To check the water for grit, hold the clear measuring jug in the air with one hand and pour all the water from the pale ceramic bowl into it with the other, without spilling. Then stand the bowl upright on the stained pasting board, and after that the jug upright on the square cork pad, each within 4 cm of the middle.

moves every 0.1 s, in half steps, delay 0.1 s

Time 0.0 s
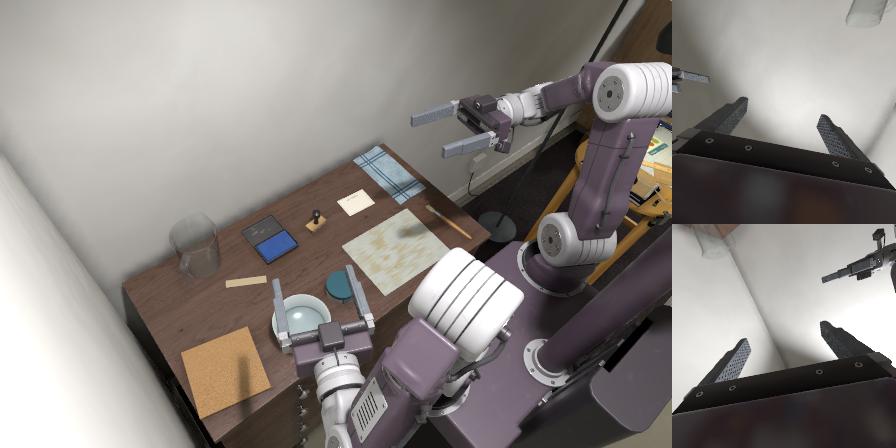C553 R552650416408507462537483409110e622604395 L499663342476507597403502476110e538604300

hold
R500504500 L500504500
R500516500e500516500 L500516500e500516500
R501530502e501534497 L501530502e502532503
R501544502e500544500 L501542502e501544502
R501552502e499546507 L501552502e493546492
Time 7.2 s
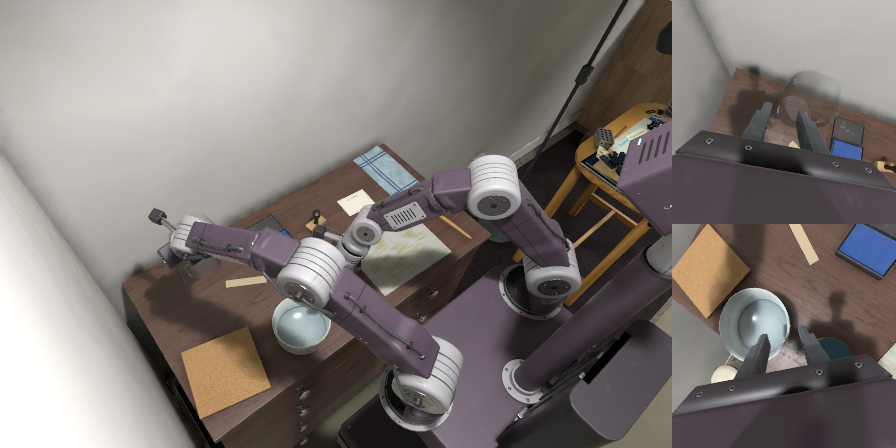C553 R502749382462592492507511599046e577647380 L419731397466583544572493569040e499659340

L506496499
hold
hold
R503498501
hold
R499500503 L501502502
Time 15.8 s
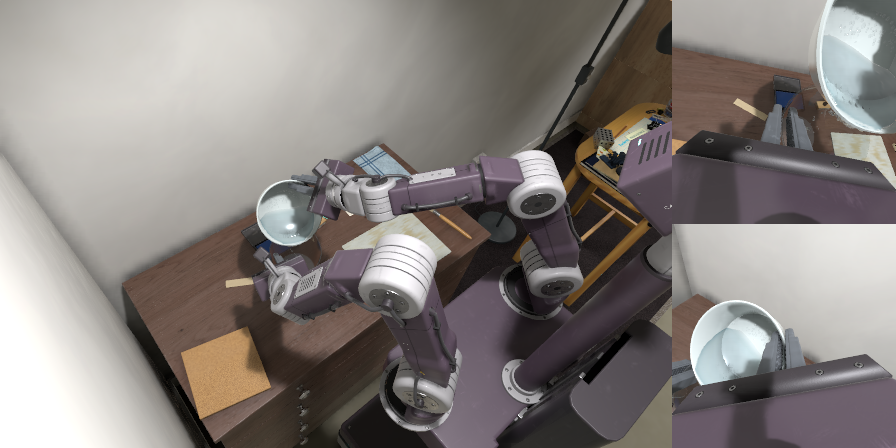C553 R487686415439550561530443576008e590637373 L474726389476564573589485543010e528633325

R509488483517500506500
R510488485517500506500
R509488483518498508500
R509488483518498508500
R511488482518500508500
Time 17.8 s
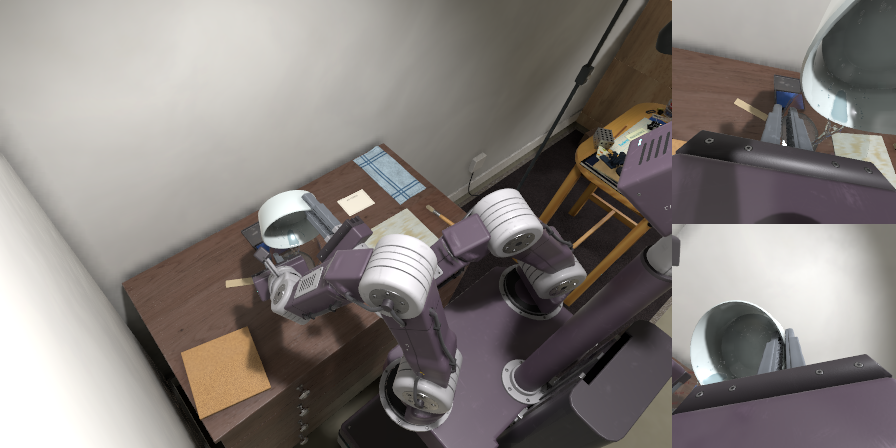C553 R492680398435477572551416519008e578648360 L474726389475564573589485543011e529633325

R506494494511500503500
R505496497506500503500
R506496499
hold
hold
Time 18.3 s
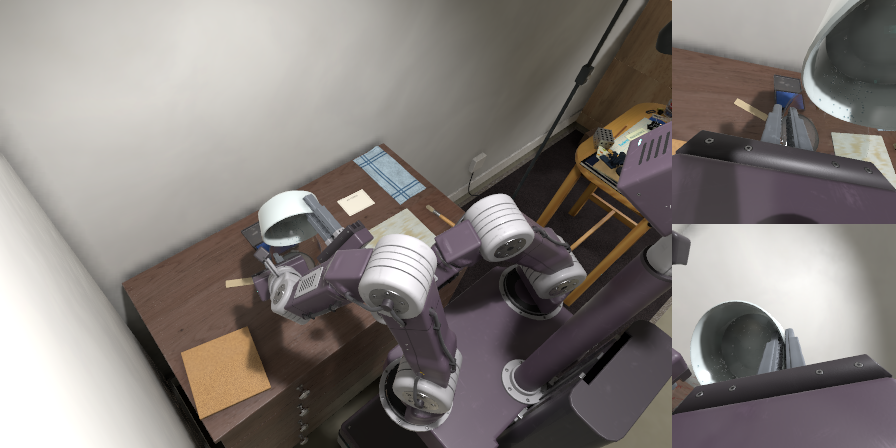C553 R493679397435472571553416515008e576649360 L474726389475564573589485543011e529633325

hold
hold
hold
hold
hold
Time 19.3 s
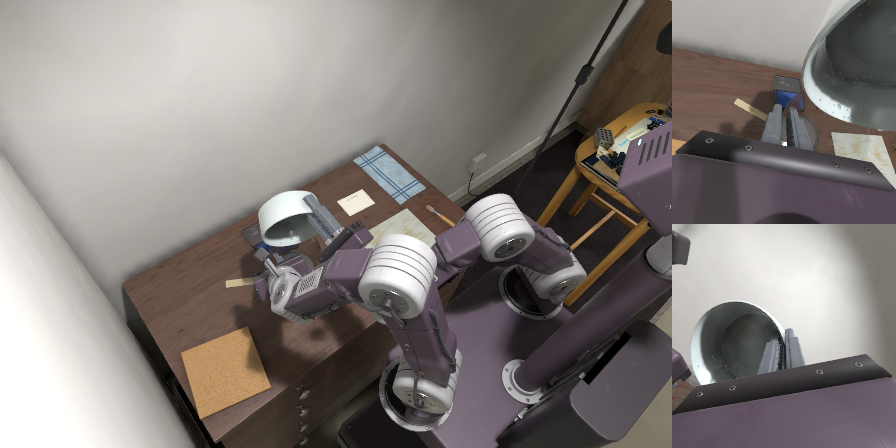C553 R493679397435472571552416515008e576649360 L474726389475564573589485543011e529633325

R502498503492500498500
R500500509484500495500
R498502513478500494500
R498502517473500492500
R499504519469500490500
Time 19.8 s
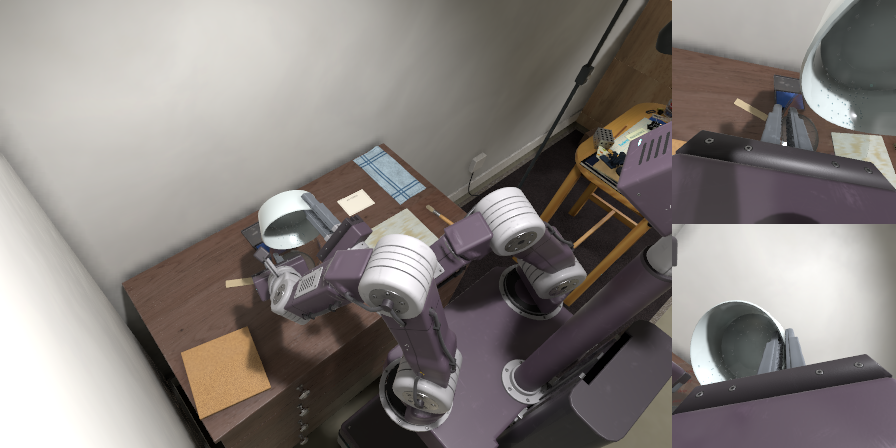C553 R492681400434489574547417529008e581645361 L474726389475564573589485543011e529633325

R498504522468500488500
R495504524466500489500
R494504526465500490500
R493506529466500489500 L503496498
R494508531466500489500 L500496496
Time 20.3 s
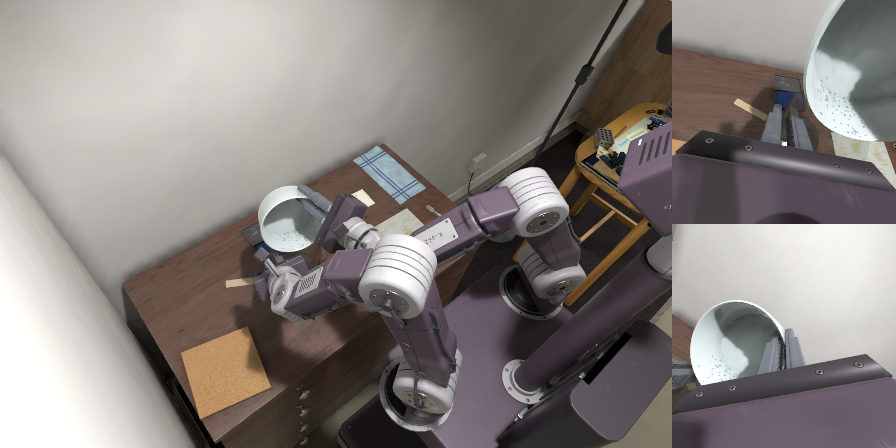C553 R489683407435521573537425555008e589638367 L474726389475564573589485543011e529633325

R494508531467500491500 L497496490
R497506531467500491500 L491498484499498498500
R503504533466500489500 L487498477499496498500
R512506537465500490500 L482496471499496498500
R523508540465500490500 L475496464499494498500
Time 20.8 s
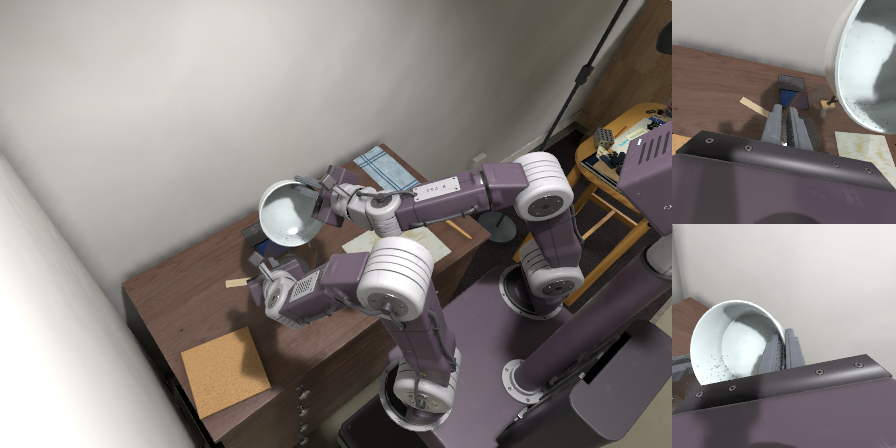C553 R489686416439550561529442576008e592636374 L471726384475565572588484545011e527633323

R541514544466500489500 L470498459497494499500
R556520546466500489500 L470498455496492498500
R571528547467500491500 L468498452495492498500
R580534544469500490500 L468498452495490498500
R587542540471500489500 L468500452495488498500
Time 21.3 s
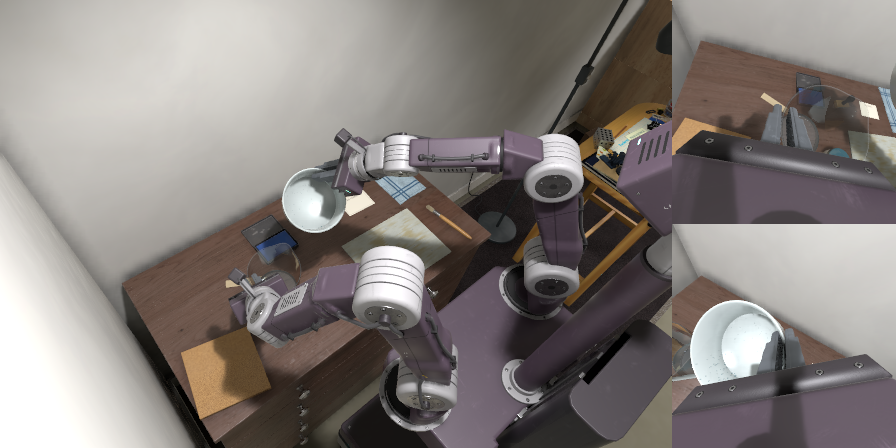C553 R503693428445572542524466591008e601633381 L462727372471569567585485551011e525634320

R589548539472500491500 L468500452494488497500
R590552537474500491500 L467500450494488497500
R590556534476500490500 L469500449492486498500
R590560529476500490500 L469500449493484499500
R588560526476500490500 L469500449493484499500
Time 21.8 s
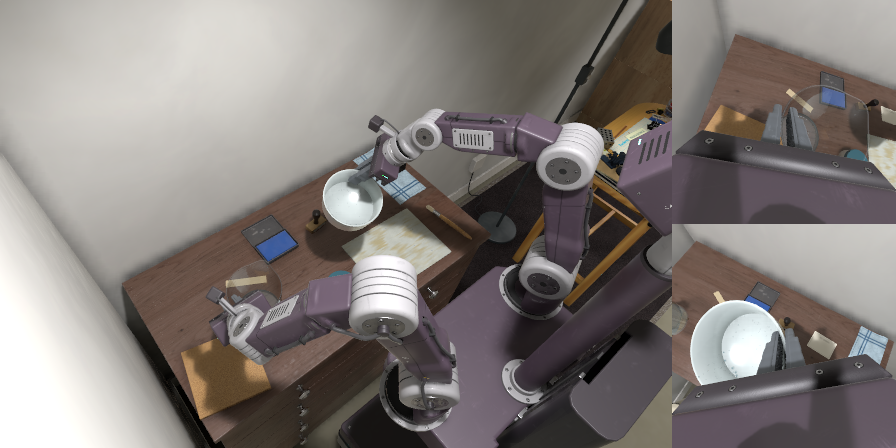C553 R526708439451584523521486597008e608632387 L452728359465574558578488562011e523634317

R585564525479500491500 L470504448492482498500
R582568523479500491500 L471504450492482498500
R578572520482500492500 L473504449495480498500
R574576520482500492500 L473506449495480498500
R569580516483500494500 L473510449495478498500
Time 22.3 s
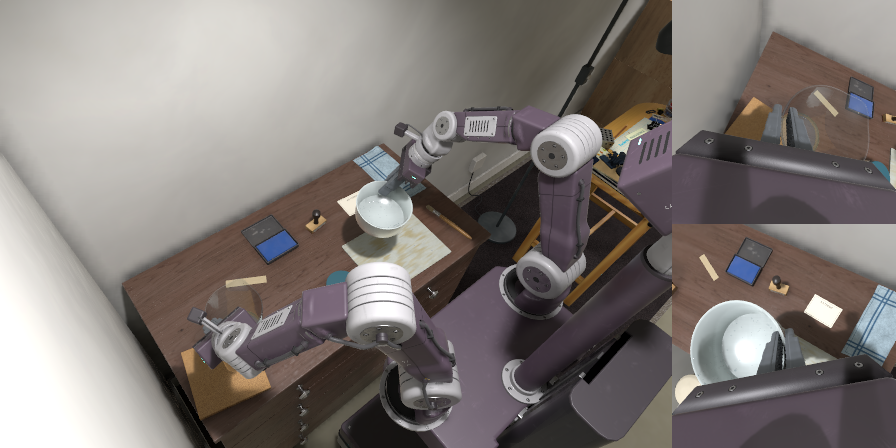C553 R546727445457590506519502598008e608634397 L444730345458578546566491575011e521635314

R563584515485500494500 L476514454497478499500
R555588512490500494500 L482516460499480498500
R547590510493500495500 L486518464499482498500
R534584508 L489516472500486500500
R525572504 L493514479500490500500
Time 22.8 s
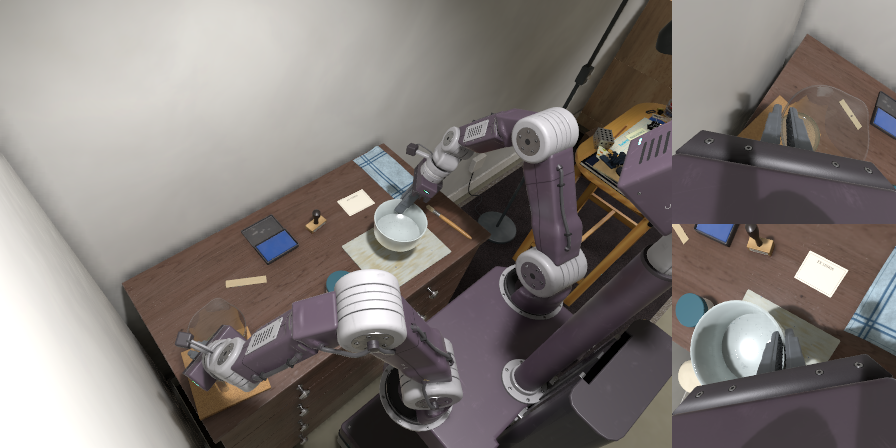C553 R559751449461592499519510598008e606642412 L438735335451579537552493585011e518637313

R516552500498500501500 L499510487500494500500
R511532499 L502506492
R506514499 L502502496502498499500
hold
hold
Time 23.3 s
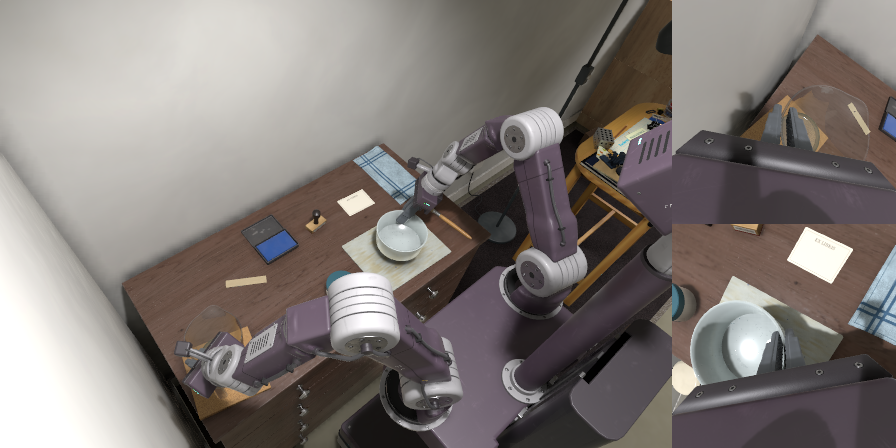C553 R561760450461592498519510598008e604646417 L437738333450579535549493587011e516638312

hold
R502500499497500499500
R502506499
R503514498
R503516498497500499500
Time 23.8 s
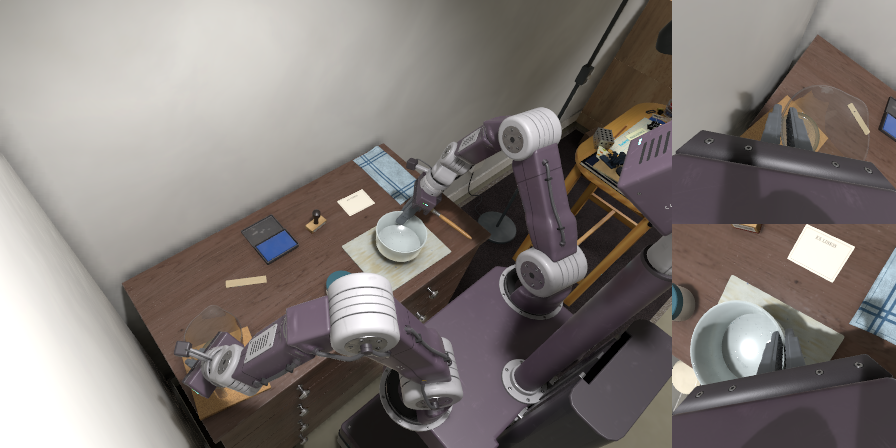C553 R560762450462592498519510598008e604648418 L437737333450579535549493587011e516638312

R503516498
R503514498498500501500
R503510498
R503506498
hold
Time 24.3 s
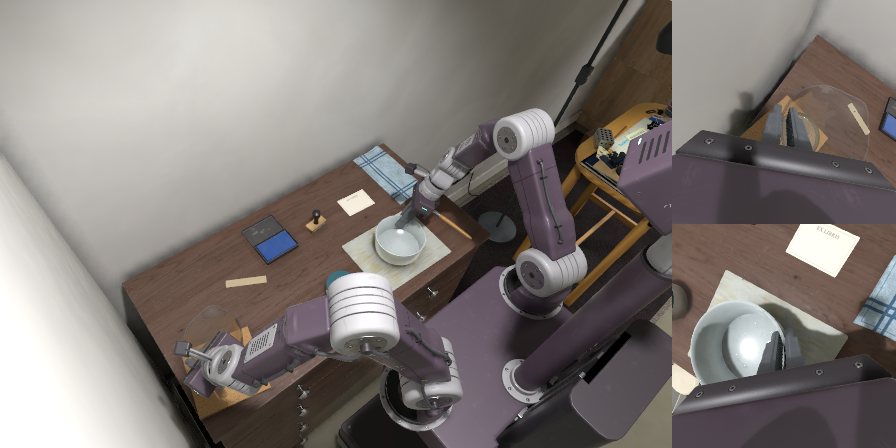C553 R561766449462592497519511597008e603650420 L437737333450579535549493587011e516638312

R502502499500500500538
hold
hold
hold
hold
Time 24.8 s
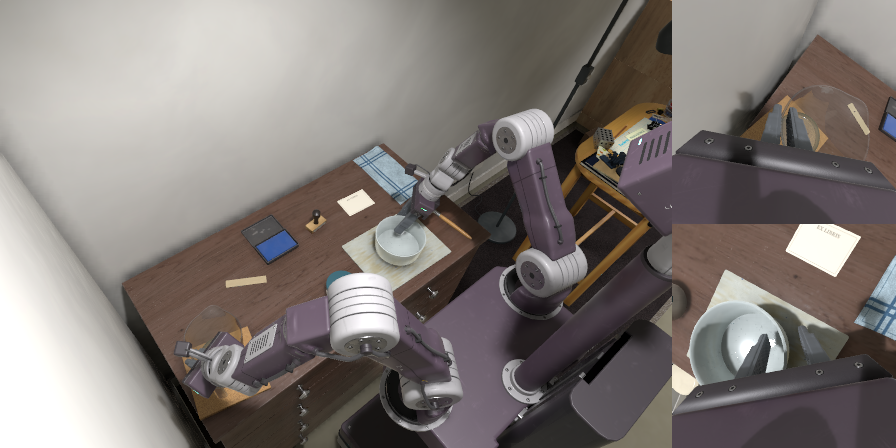C553 R560766449462592497519511597046e602650420 L437738333450579535549493587011e516638312

hold
hold
R506490499 L503500498
R511480499 L503506498499500498500
R516462500 L503514498
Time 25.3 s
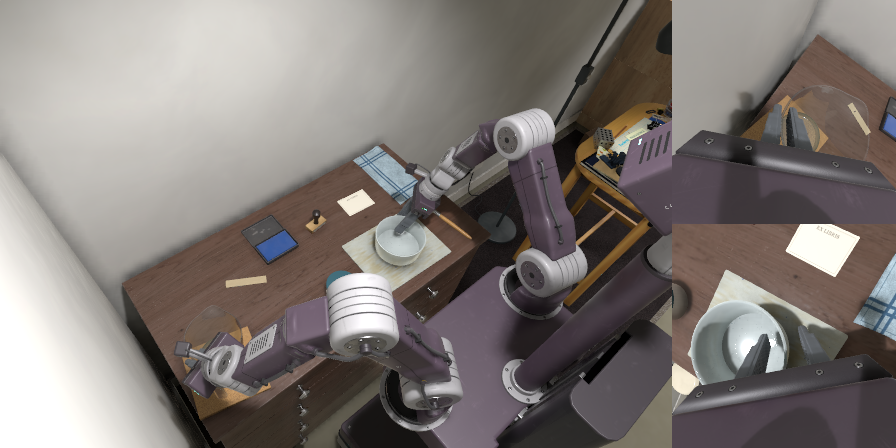C553 R561764449462592497519511597046e603649419 L437738333450579535549493587011e516638312

R523446501 L506520499499500498500
R529430502 L505522497
R531422501497500499519 L503520498
R529418502 L503516498
R527420503500500500530 L504514500
